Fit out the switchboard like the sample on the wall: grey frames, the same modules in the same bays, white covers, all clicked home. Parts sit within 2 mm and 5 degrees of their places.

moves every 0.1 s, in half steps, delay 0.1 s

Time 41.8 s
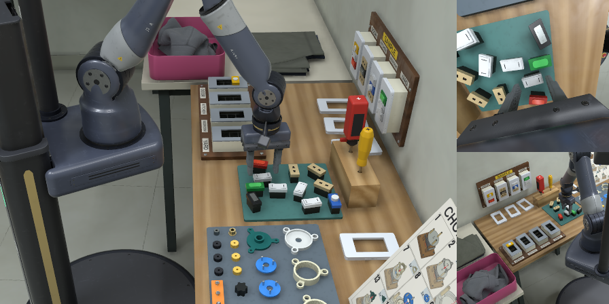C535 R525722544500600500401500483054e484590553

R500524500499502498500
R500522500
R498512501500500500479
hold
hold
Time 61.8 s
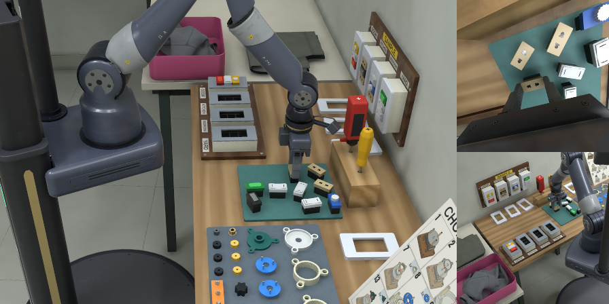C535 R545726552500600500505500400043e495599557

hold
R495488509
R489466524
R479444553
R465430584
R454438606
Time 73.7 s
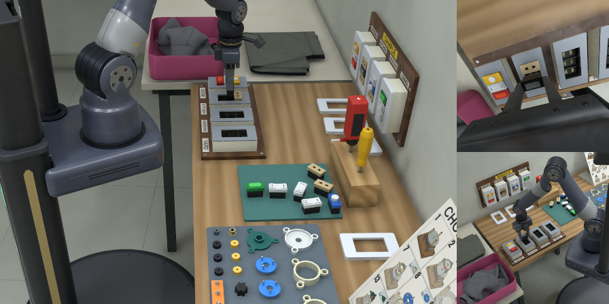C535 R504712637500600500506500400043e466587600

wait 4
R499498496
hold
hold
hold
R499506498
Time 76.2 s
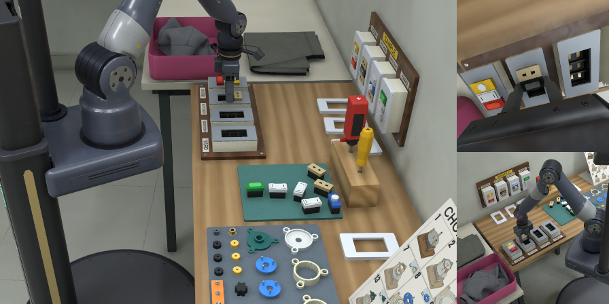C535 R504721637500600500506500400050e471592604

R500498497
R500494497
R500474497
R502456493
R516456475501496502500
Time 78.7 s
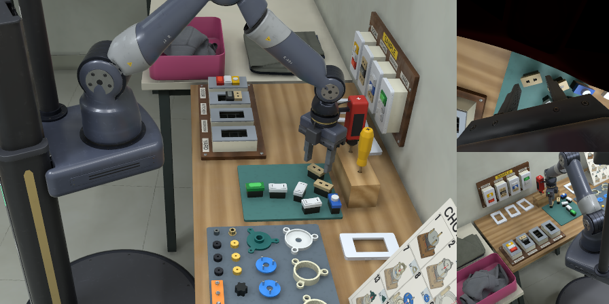C535 R560722552500600500568500427054e499604557

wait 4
R498498501
R497498503
hold
hold
hold
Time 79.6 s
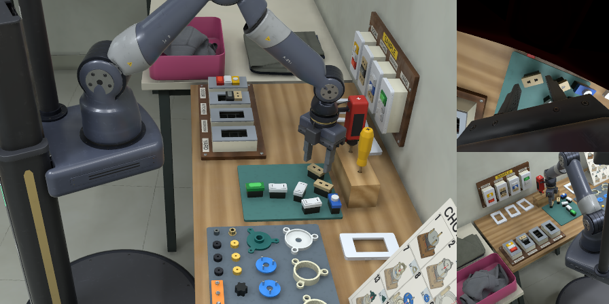C535 R559722552500600500568500427054e499604558

R497512500
R497524500
R497520500
R498510501500500500479
hold
hold
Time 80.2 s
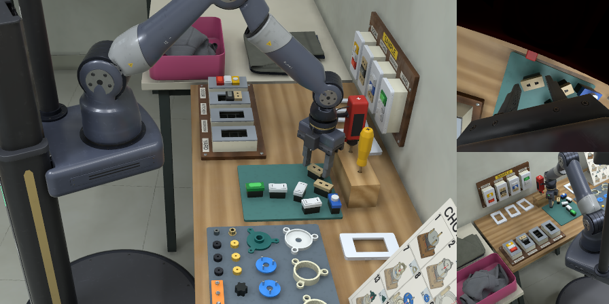C535 R559726552500600500568500427053e501606558

R499498498
R498496501
R488478514500504500500
R474454531500508500500
R454426558500514500500
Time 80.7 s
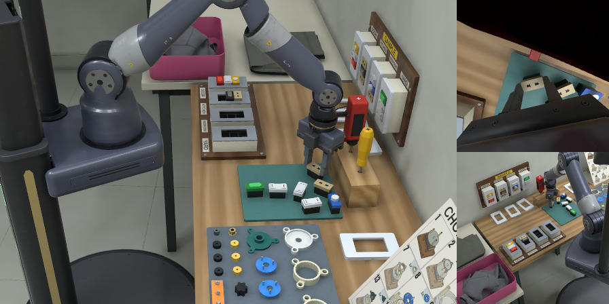C535 R558725554500600500567500426043e500605558

R438412583500518500500
R428426596498522501500
R425452599498524501500
R425478599501524502500
R424492600501524502500
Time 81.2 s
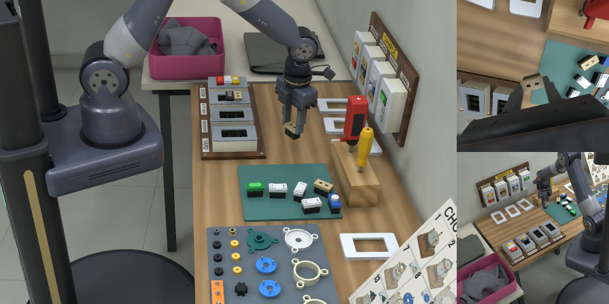C535 R543707575500600499553499415043e483589569

R425500599501524502500
R425500599500524500500
R425500599500524500500
R427498597500522500500
R425500599501524502500
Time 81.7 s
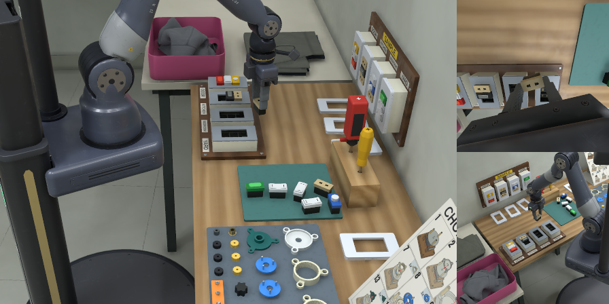C535 R523706603500600499532499405043e471583582

R427500597501524502500
R430500595501522502500
R433500590502522499500
R447510571502518499500
R465522549501512502500
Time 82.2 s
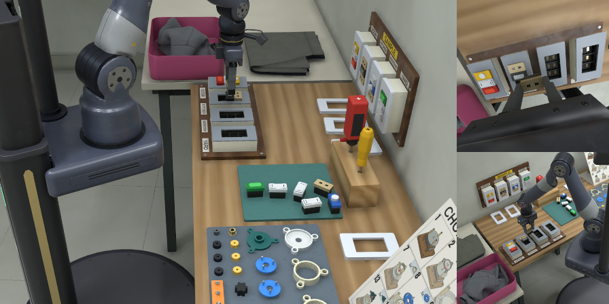C535 R503706630500600499511499401043e462583593

R485528523
R497526505
R500516500
R499506498
hold
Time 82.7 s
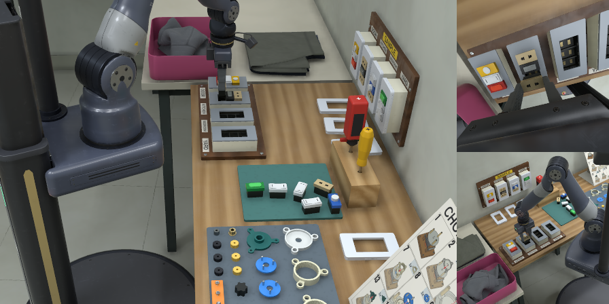C535 R498712637499600500506500400043e463586600

hold
R500500497
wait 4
R500498497
hold
hold
hold
R499506498
R499512498
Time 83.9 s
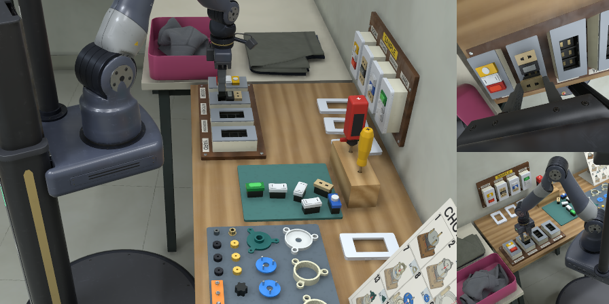C535 R498712636500600500506500400043e464586600

R500518497
R500520497
R499522498
R500522500
R499522498
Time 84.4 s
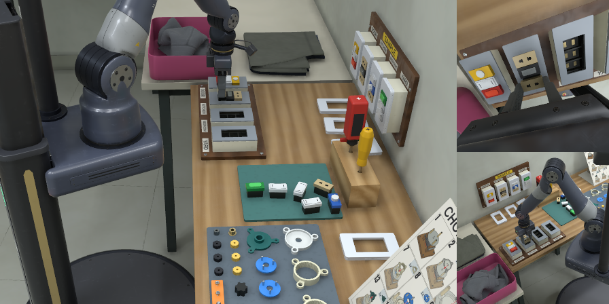C535 R498718636500600500506500400043e466588602

R500524497
R500524497
R500530497
R499526498
R499520498
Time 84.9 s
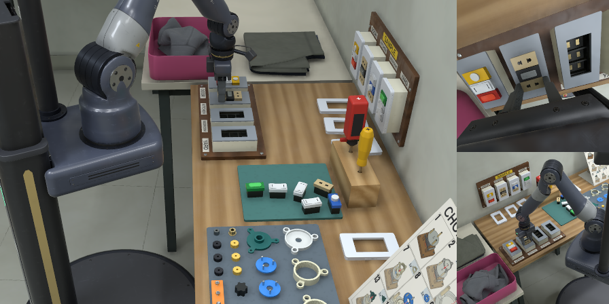C535 R498721636500600500506500400043e468591604

hold
hold
R499510498
R499502498500500500510
R499500498500500500508
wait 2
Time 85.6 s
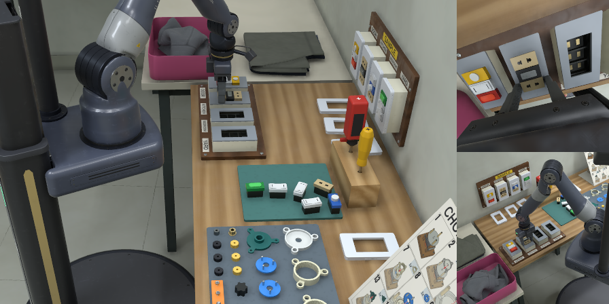C535 R498721636499600500506500400051e468591604

R500494497
R500476497
R502456493
R511456473500504500500
R524468447500506500503
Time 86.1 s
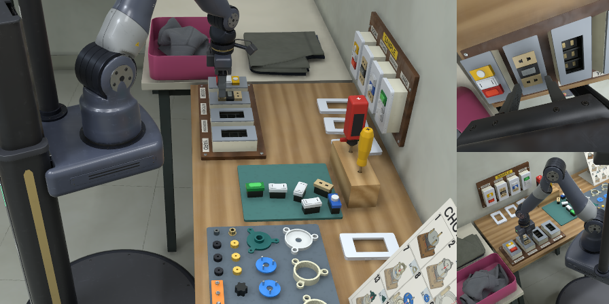C535 R499715635500600500506500400051e466588602

R540482416500510500500
R550494393500514500500
R555500384500516500500
R555500384499514498500
R556500381499514498500
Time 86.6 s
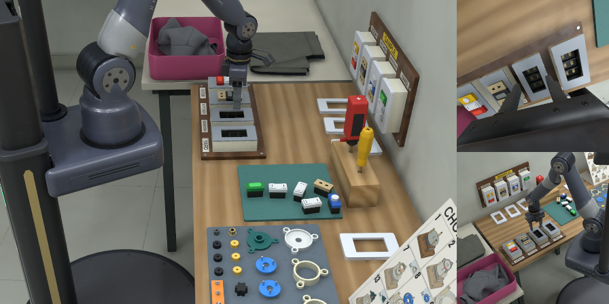C535 R511712610499600501494501400054e469584588

R556500378499516498500
R557500380500516500500
R557500382500514500500
R558500381499514498500
R557500380497516500500
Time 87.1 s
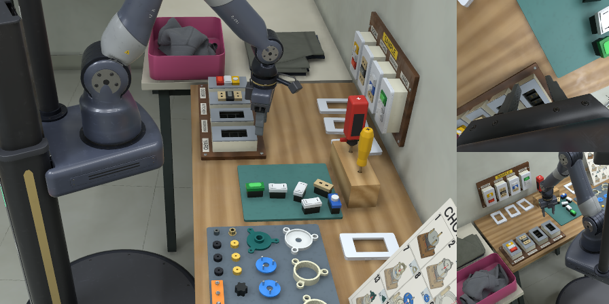C535 R526712577500600501480501402054e477585572

R557502380497516500500
R558502381499514498500
R557500382499514498500
R553504388500514500500
R544522408500512500500
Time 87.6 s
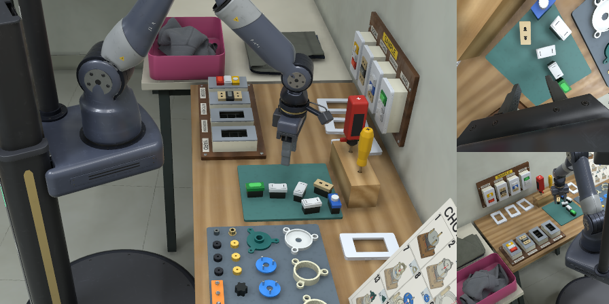C535 R542712544500600501466501406054e485590555

R531540434497508500500
R516542466497504500500
R505532491
R500518500
R498506501
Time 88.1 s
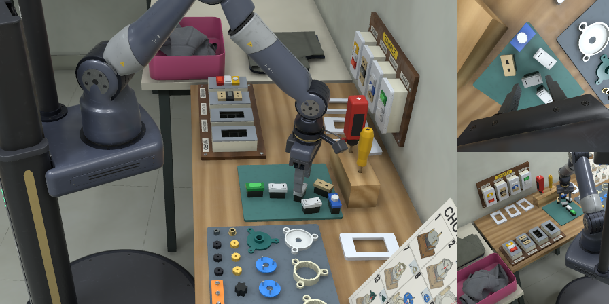C535 R547721532499600500461500408054e493599547

R498502501
hold
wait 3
R498498501
R497498503
hold
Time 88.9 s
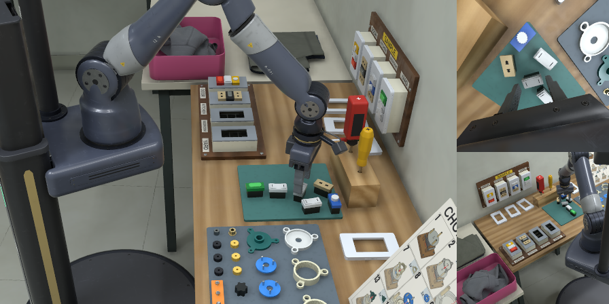C535 R547722532500600500461500408054e494600547

R498500501
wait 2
R500512500
R500524500
R500520500
R500510500500500497479
